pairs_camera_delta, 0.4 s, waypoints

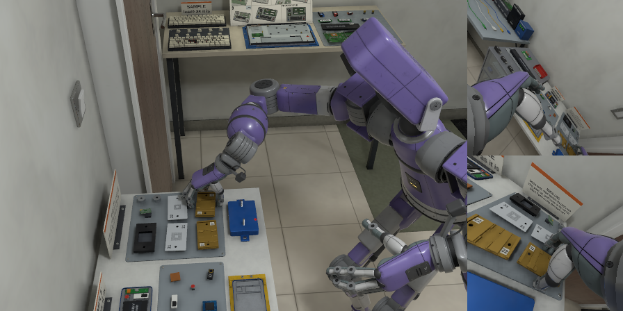R -83 140 1442, 0 78 63, -100 0 0, 66, tips 15 7 124, 24 87 126, 7 87 125, -10 40 67. L 212 169 883, -65 -19 73, 62 -70 37, 96, tips 15 12 123, 21 -106 124, 4 -106 125, -13 -107 122. Base. Camera 1029, -1 -78 -63

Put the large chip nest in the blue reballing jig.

R: position x=+1 y=-3 z=-2 rotation rx=+0.0 ry=+0.1 rz=-0.2 grip=-15 thumb thumb_x=+0 thumb_y=+8 thumb_z=+0 index index_x=+0 index_y=-7 index_z=+0 middle middle_x=+0 middle_y=-10 middle_z=+1 ring ring_x=+0 ring_y=+1 ring_z=+0 | L: position x=+0 y=+0 z=+0 | base forward=+0 left=+0 turn_left=+0.0
